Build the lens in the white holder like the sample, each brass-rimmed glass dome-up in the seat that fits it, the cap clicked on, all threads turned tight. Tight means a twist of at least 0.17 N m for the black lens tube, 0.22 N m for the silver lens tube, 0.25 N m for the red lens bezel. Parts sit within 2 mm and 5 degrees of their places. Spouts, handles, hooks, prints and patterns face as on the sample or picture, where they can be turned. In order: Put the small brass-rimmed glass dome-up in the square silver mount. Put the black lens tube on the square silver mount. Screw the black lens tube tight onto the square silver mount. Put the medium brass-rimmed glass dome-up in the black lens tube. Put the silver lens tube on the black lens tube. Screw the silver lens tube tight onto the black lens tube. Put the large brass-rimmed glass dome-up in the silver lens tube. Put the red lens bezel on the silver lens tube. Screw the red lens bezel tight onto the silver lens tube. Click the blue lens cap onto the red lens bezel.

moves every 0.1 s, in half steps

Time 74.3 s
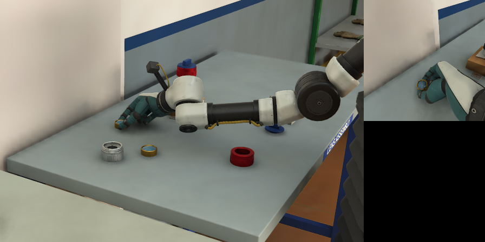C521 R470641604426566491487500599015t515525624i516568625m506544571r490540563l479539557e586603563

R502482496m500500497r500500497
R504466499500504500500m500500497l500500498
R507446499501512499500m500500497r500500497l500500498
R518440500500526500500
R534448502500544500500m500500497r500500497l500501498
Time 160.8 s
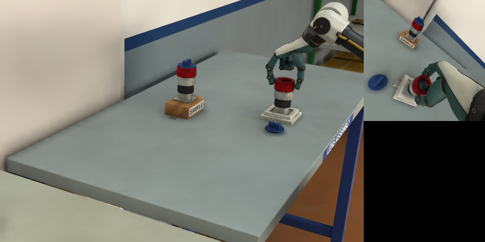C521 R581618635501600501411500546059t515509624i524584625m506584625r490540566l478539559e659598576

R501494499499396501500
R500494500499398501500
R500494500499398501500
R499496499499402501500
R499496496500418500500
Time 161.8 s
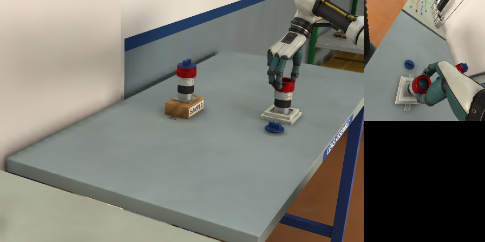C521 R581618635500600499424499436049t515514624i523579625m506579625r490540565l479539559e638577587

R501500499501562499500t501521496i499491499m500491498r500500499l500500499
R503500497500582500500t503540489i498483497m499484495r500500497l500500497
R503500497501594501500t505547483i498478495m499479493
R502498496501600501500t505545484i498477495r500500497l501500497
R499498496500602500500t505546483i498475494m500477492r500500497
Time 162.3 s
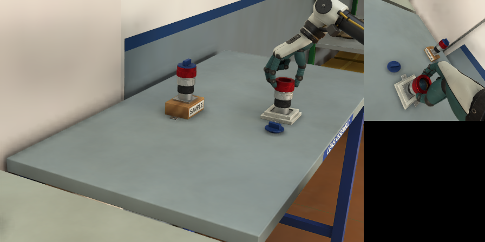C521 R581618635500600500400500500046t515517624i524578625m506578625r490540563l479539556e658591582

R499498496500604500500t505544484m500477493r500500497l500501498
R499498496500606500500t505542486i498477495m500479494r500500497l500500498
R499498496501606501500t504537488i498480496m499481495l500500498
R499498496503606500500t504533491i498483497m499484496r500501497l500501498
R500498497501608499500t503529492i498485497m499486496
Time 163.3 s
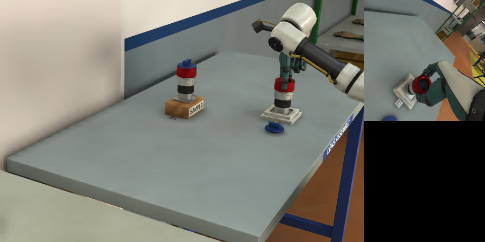C521 R581618635499600500520500598047t515516624i524578625m506578625r490541556l478542551e628599560

R500498497500556497500t504537489i498481496m500483495
R500498497501530499500t504538489i498480496m500482495
hold
R501498499500504500500
Rt504537489i498481496m499483495
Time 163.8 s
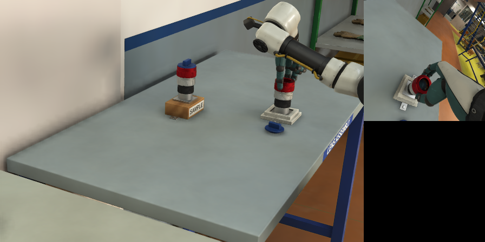C521 R581618635500600500554500584047t515516624i523577625m506577625r490543556l478542551e622595560

R500498497t504535490i499482496
R500496497t503524495i499488498m500489497
R500494497500498500500t501506500i500497500m501497500
R500492497500494500500t500498500i500501500m501501500
R500494497500488500500t500497500i500503500m500503500
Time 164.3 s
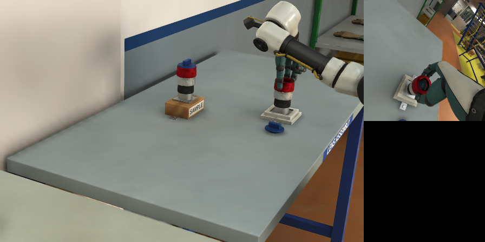C521 R581618635500600500552500586051t515513625i524579626m506579626r490543556l478542551e622595560

R500494497500476500500t500493500i500506500m500506500r500500501l500500501
R501494499500444500500i500506500m500507500r500500503l501498503
R503496497500414500500t500498500i500502500m500503500r500499503l501497504
R503496497501398501500t500501500r500498506l500499502
R502496496501396501500t500502500m500499500r499499504l500499505
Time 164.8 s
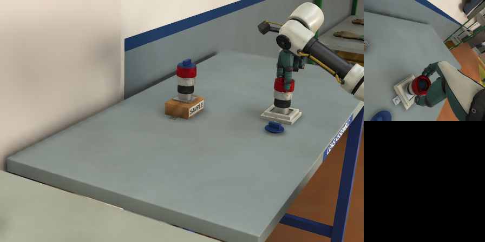C521 R581618635500600500491500600060t515509625i524584626m506584625r490541561l478539555e635602561

R500496497501396501500m500499500r499500504
R500496497500396500500r500500502
R500494497499396501500r500500502
R500494497499396501500l500500501
R500496497499396501500r500499501
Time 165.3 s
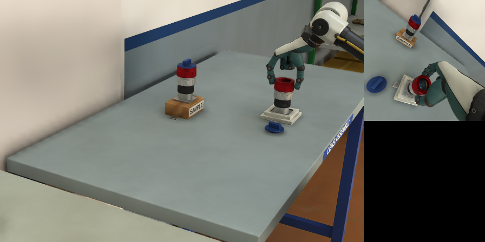C521 R581618635501600500415501552059t515509625i524584626m506584625r490541565l478539559e657599574

R500496497499398501500r500499501
R500496500499398501500
R500496500499398501500
R500494500499400501500
R500494497499404501500
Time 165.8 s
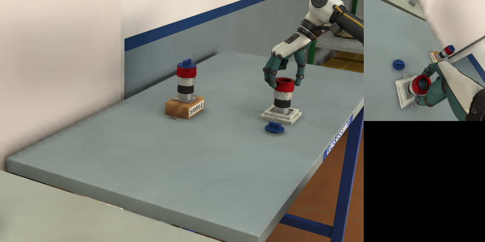C521 R581618636500600500406500465059t515509625i524584626m506584625r490540566l478539559e652587585

R499494496499420501500
R500494494500438500500t500506500i500493500m500493500
R502496496501464501500t500504500i500498500m500497500
R503498494501488501500t501520497i499490499m500490498r500500498l501501498
R504502496501514499500t499499500i500495500m500495500r500500501l501500500
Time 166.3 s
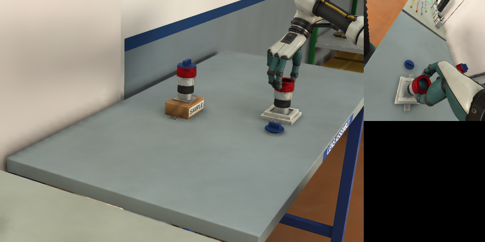C521 R581618635499600500425499434049t515515624i524579625m506578625r490540565l479539558e638576587

R503506497501538499500t500504500i500497500m500498500r500500501
R503506497501564499500t502522496i499489498m500490497r500500499l500500499
R503504497500584500500t504541488i498482496m499483494r500500497l500500497
R503502497500594500500t506546484i498478495m499479493l501500497
R500500497500598500500r500500497l501501497
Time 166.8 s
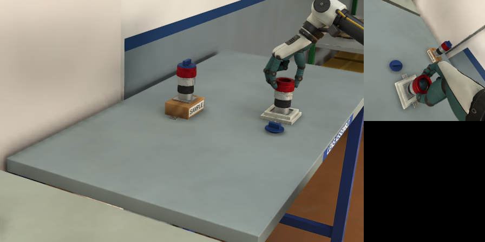C521 R581619635501600500400501493046t514516624i524578625m506577625r490540563l479539556e655589584

R500500497500598500500t506546483i498475494m500477492r500500497
R499500496500596503500t505544484i497476494m500477493l500500498
R499500496501574501500t505540487i497478495m500480494r500500497l500500498
R500500497500550500500t506535489i497481496m499482495l500500498
R500500497500526500500t507531492i498484497m499484496r500501497l500501498
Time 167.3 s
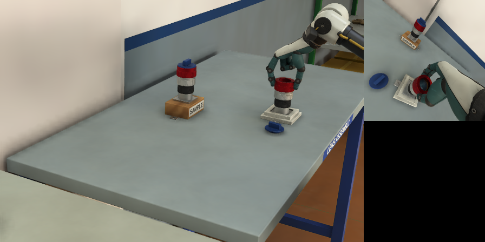C521 R581619635500600500415500553046t512516624i524577625m506578625r490540559l479540553e659598575

Rt507527494i498486498m499486497
Rt508525495i498487498l500501499
Rt508524495m500487497r500501499l500501499
Ri498487498
R500500497500518500500t508530493i498484497m499484496r500501499
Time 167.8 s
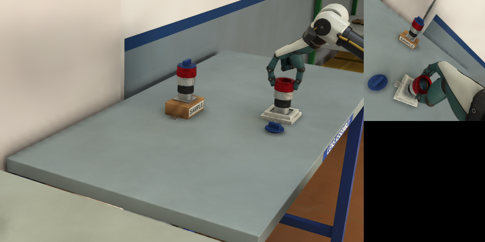C521 R581619635500600500416500555047t514516624i524578625m507578625r490541557l478541551e659599575

R500500497500548500500t508535490i498482496m499482495r499501499
R500500497500564500500t508538489i498480496m499481494r499502499
R500500497500560500500
R501500499500550497500t513537489i497482496
R504500499500544497500t518534491i496485497m498481495
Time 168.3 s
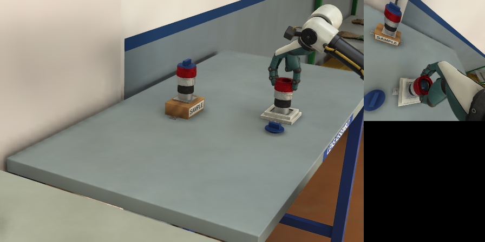C521 R580619635500600500447500585045t504517623i526575625m508579625r490543556l478541551e650603568

R506498500500534500500t522530493i496488498m498484496
R507500499500520500500t521526494i496490498m497485496
Rt519523496i496492499m497486497
R507500499500508497500t517521496i496493499m497486497
Rt513521496m498484496
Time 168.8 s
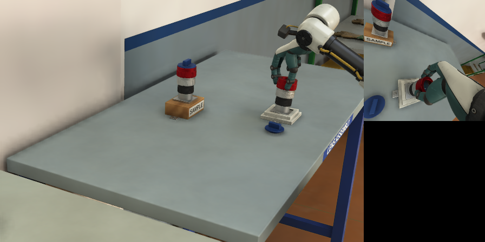C521 R580618635499600501456499590039t524522624i522572625m506578625r490543556l478541551e647604566

Rt502517496i499493499m499484496
Rt498513497i500494499m500486496
Rt499506499i500498500m500494499
Rt501500500i500501500m500501500
Rt500498500i499503500m500503500
Rt500496500i499505500m500505500
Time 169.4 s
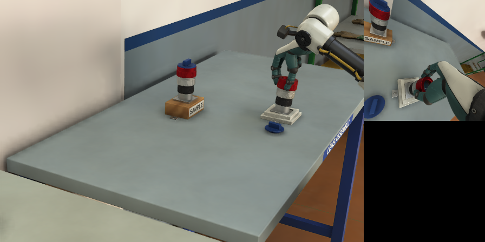C521 R580619635500600500458500591043t525519624i523575625m506581625r490543556l478541551e646604565

Rt496487500i500512500m500510500r500499502l500499502
Rt492486500i501513500r500498506l501498505
Rt490488500i501511500m500502500r500499504l500499504
Rt494497500i501503500r501497504
Rt498501500i500498500r500498504l500500502
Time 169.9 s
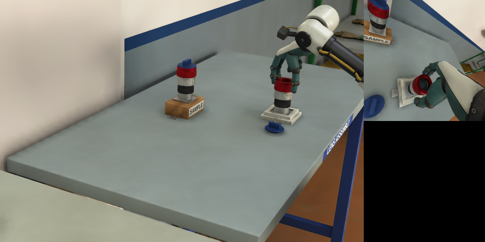C521 R581619635500600500458500591068t515505624i524589625m506587625r490540562l478540556e647604565

Rt500503500i500497500
R500490497r500500502
R500480497r500501502l501500502
R500460497500494500500
R500442497500488500500
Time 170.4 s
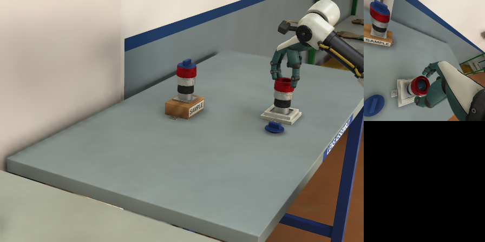C521 R580614635500600500456500590064t516507624i523586625m506587625r490540566l479540559e646603566

R499436493500470500500l500499501
R497444484500450500500
R494460473500438500500
R492472464500436500500
R490482466500450500500
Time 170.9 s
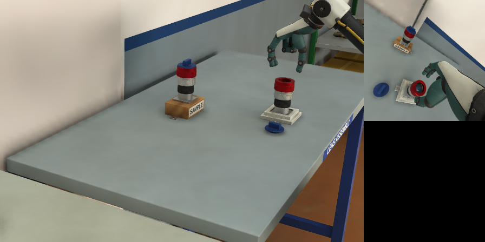C521 R579604630501600501421500561064t516507624i523586625m506587625r490540566l478539559e652598574

R490488471499468501500
R494494481499484501500
hold
R502496496500498500500
hold
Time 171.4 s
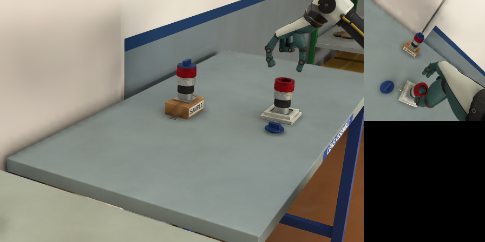C521 R578603627500600500414500552064t516507624i523586625m506587625r490540566l478539559e654597576

R500496497
R499500496500498500500t499510500i500491500m500492500
R498506491500490500500t499513500i500487500m500488500
R497518484500478500500t500512500i500488500m500488500
R494530476500458500500t500501500i500499500m500499500
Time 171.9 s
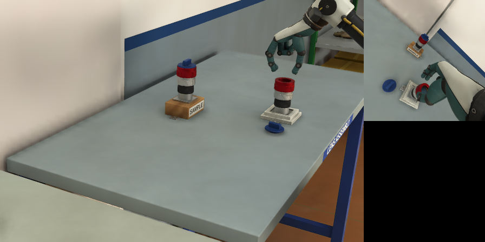C521 R577606625501600500409501542039t515520624i523574625m506575625r490540566l478539559e655597576

R492538470500442500500t501513498i500494499m500495499r500500499l501501499
R490538468500430503500t500502500i500496500m500496500r500500501l501500500
R490538468500424503500t500502500r500500501
R492536470500422500500t500507499i500496500m500496499r500500499
R490536468500422500500t500499500i500500501m500499500r500500499
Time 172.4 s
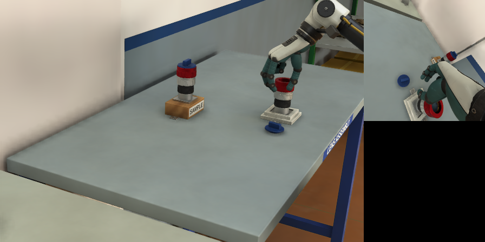C521 R575617618500600500402500478026t515528623i523568625m506570624r490540566l479539559e656596577

R489536464500422500500t500498501
R489536464500424500500i500502500r500500501
R488532463500434500500
R489526464499448501500
R494516473501468501500
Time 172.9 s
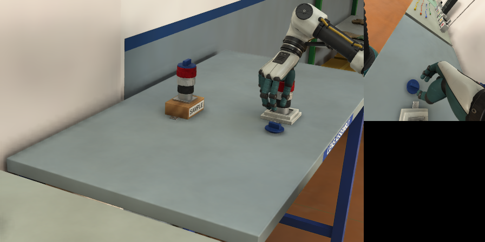C521 R572626609500600499430500429032t515523625i523570625m506570625r490540566l479539559e642594575

R497506484501482501500
R500500492
hold
hold
hold
R500508497500498500500
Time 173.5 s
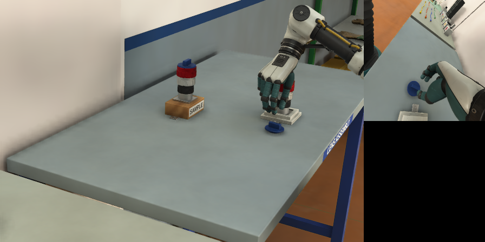C521 R572627608500600500434500425032t515523625i523571625m506570625r490540566l479539559e641594574

R500520497500494500500
R500536497500492500500
R500542497501492499500
R501538499
R501524499
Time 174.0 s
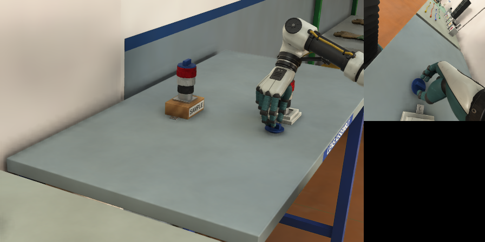C521 R572637608500600500438500422032t515523625i523571625m506570625r490540566l479539559e638595572

R500512497
R502504496t500506500i500496500m500496500
R500500497
Rt500506500i500495500m500496500
R500496497t500505500i500495500m500496500
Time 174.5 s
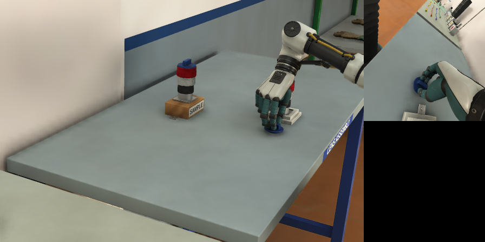C521 R572638608500600500438500422021t515530625i523566625m506566625r490540566l479539559e638595572

Rt500504500i500495500m500496500
Rt500505500i500495500m500496500
Rt500505500i500495500m500496500
Rt500505500i500495500m500496500
Rt500505500i500495500m500496500
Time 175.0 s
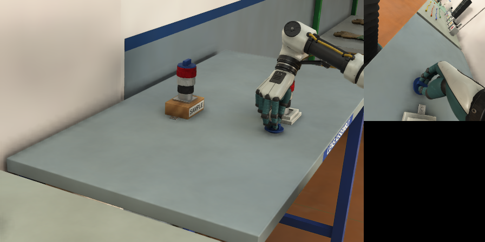C521 R572638608500600500438500422009t515536625i524559626m506560625r490540566l479539559e638595572

Rt500501500i500499500m501500500
Rt501512496i499495498m500496498r500500498l500500499
Rt502522491i498490496m500491496r500500497l500500498
R500496497t503528487i497486494m499487494r500500497l501500497
R500488497m499487493r500500497
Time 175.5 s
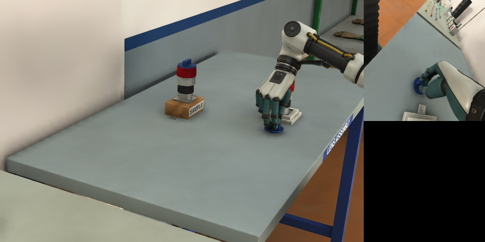C521 R572638608500600500438500422005t515538624i523558626m506559625r490540563l479539557e638595572

R500476497t503527488i497484494m499486494r500500497l501501497
R501458499500506500500m499486494r500500497
R503444500500518500500r500500497l500500498
R505444506500536500500i498485494r500500497l500500498
R506452513500550500500
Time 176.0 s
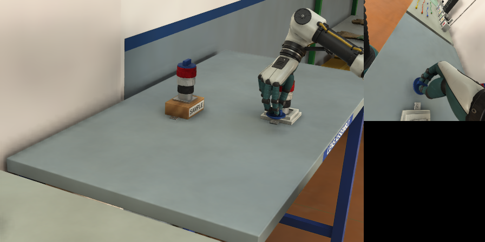C521 R572627609500600500425500434005t515538624i524558626m506559625r490540559l479540553e642596574

R510466523499558501500
R511476530499554501500t504527487r500501498l500501499
R510484529500540500500
R506490519500524500500
R504494507501512501500r499501499l500501499
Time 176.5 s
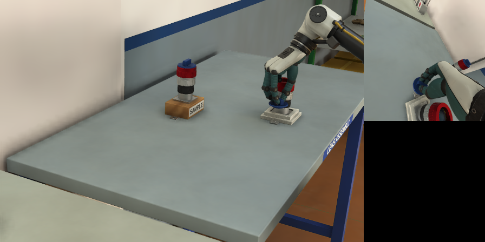C521 R574623616500600499406500465005t515538624i525557626m506559625r490541557l479541552e652596576

hold
hold
Rm499487493r500502499
hold
R503494503501504499500
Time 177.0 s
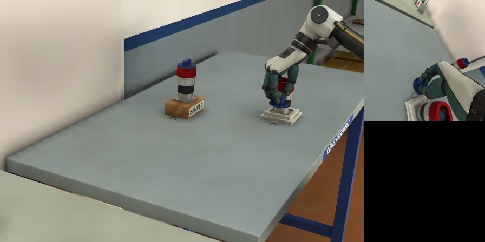C521 R575623616499600500406500466005t515538624i525557626m506559625r490543556l478541551e653597576

R505488512500514497500
R505466517500530497500
R500434518500548500500
R503414527500562500500
R513414545500574500500
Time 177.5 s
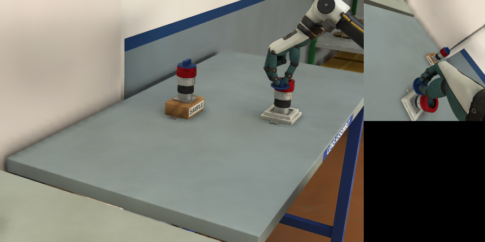C521 R576610623501600500400501504005t515538624i525557626m506559625r490543556l478541551e655595578

R523428558500576500500
R528442564501572501500
R523466549501554501500
R513498526501530501500
R504516507
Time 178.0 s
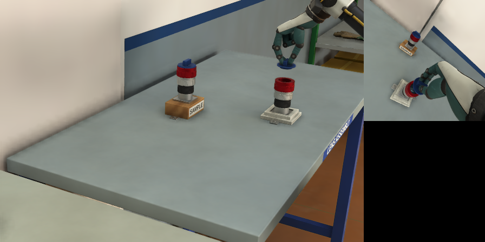C521 R580602635499600500413500549005t515538624i525557626m506559625r490543556l478541551e657592581

R501514499501502499500
R502506496
hold
hold
hold
R499502496t505527488
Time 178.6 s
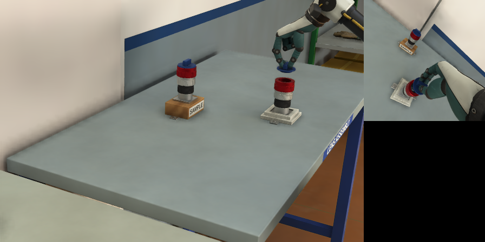C521 R581604635500600500413500549005t515538624i525557626m506559625r490543556l478541551e657593580

R499510496
R500518494
R502518496
R500516497i496484493
R500512497
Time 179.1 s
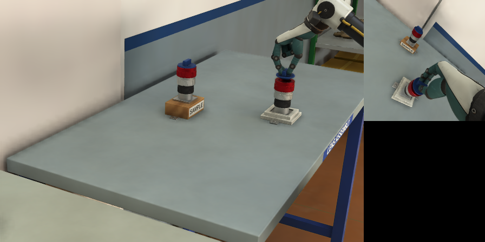C521 R580609635500600500413500549005t516538624i524557626m506558625r490543556l478541551e658595579

R500510497
R500508497
R500506497
R502504496
R502504496
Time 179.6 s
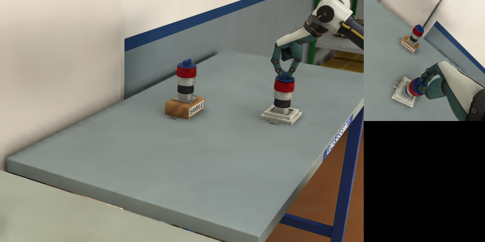C521 R581611635500600500413500549005t516538624i524557625m506558625r490543556l478541551e658596578

R500502497
hold
hold
R499506496
R500514497
R500522497
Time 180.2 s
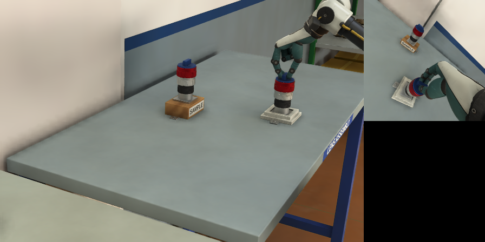C521 R581612635499600501413499549005t516537624i524557625m506558625r490543556l478541551e658596577

R500530497
R500532497t503528487i497486494m499488494
R499536496
hold
hold
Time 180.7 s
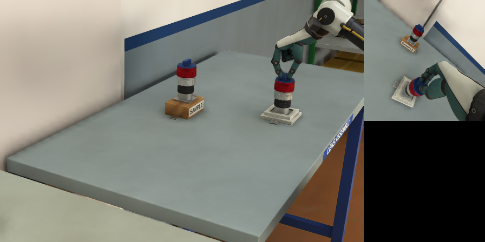C521 R581612635499600501413498549005t515538624i524557625m506558625r490543556l478541551e658596577

R499526499
R499518499
R499510496
R499502496
R499496496
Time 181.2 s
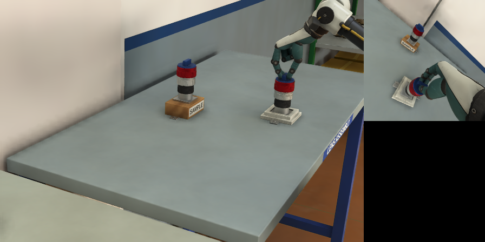C521 R581612635500600500413500549005t515538624i524557625m506558625r490543556l478541551e658596578

R499492496
R499490496
R499488496
hold
hold
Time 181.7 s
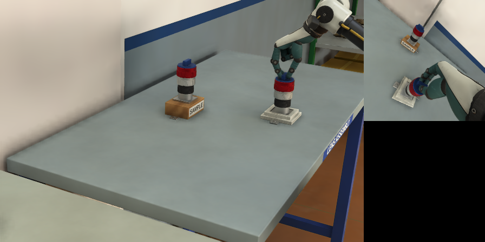C521 R580611635500600500413500549005t515538624i524557625m506558625r490543556l478541551e658596578

hold
hold
hold
R500494497t506538479i496480491m499482491
R500496497t504532484i497484493m499485492
Rt501512496i497495498m500495498
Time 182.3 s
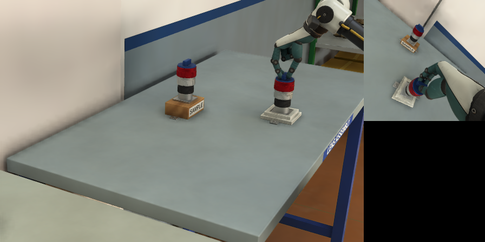C521 R580612635500600500413500549005t515537624i527557625m505558625r490543556l478541551e658596578

Rt499499500i497502500m500501500
Rt500497500i499504500m501504500
Rt500496500i500505500m500505500
Rt500489499i499510500m500510500r500498504l500500503
Rt500491500i499507500m500506500r500499504l500499503
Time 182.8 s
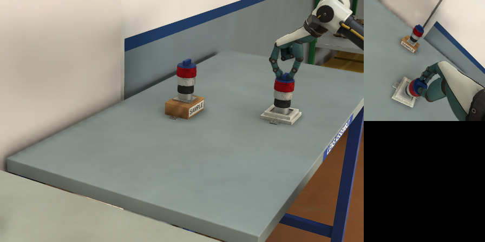C521 R580611635500600500413500549023t515528624i524566625m506567625r490542558l478541553e658596578

Rt500494500r500498507l501498506
R501496499t500499500
R503486497r500500503l500500503
R502474496r500500502l500500502
R502454490r500500502
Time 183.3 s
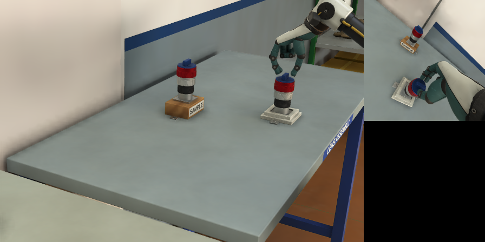C521 R580608635500600500413500549027t515526624i524568625m506568625r490541564l478540558e658595578

R507438483t500493500i500507500m500507500
R514428468t500483500i500517500m500517500r500500501l500500501
R521430452
R526434442
R526438439t500497500
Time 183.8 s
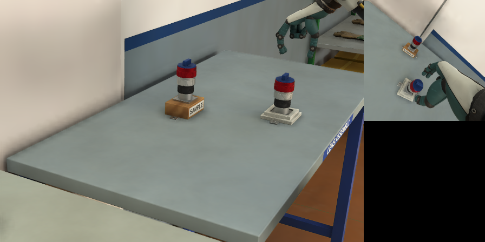C521 R585592625500600501413499549060t515509624i524584625m506585625r490541566l478539560e662591582

R523446445
R518456454
R513470470
R507484483
R500492492
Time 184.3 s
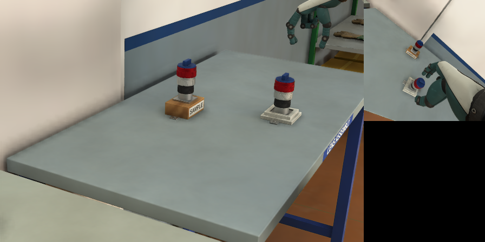C521 R589584617500600500413500549061t515509624i524585625m506585625r490541566l478539560e668587585

hold
hold
hold
hold
hold
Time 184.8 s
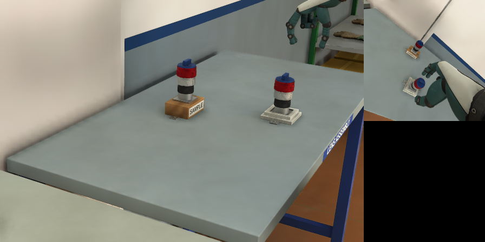C521 R589584617500600500413500549061t515509624i524585625m506585625r490541566l478539560e667588585

hold
hold
hold
hold
hold
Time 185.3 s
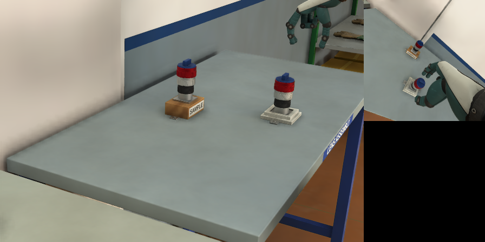C521 R589584617500600500413500549061t515509624i524585625m506585625r490541566l478539560e667588585

done
